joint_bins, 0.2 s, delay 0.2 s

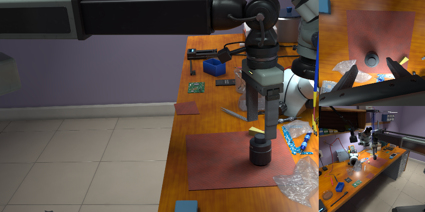R joints 56 264 0 -90 -30, 488 -651 862, 0 0 -100, 44 90 0, 84. Torso joints 618. Camera -205 -1208 1327, 54 73 -42, 78 -62 -9

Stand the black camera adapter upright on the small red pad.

128 128 128 128 128 195 113
